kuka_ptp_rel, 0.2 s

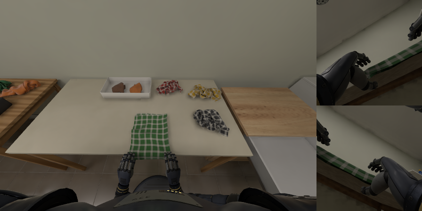R joints 2 16 -88 59 -120 -103 138, 294 -48 788, 97 21 -9, 9 2 100, 66, tips 15 6 124, 21 87 125, 4 87 125, -13 88 122, -27 89 109. L joints -26 9 -20 64 7 86 -6, 293 148 788, 97 -21 -9, -9 2 -100, 66, tips 15 -6 124, 21 -87 125, 4 -87 125, -12 -88 122, -27 -88 110. Torso joints 765. Base. Head 0 50. Camera 127 0 1472, 64 0 -77, 0 -100 0

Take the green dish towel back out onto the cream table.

R: PTP_REL {A1 0.92, A2 -0.58, A3 0.39, A4 -0.55, A5 0.50, A6 0.91, A7 0.45}
R: GRIP(66.1)
L: PTP_REL {A1 1.26, A2 -0.38, A3 -0.03, A4 -0.46, A5 -0.02, A6 -0.87, A7 0.06}
L: GRIP(66.3)
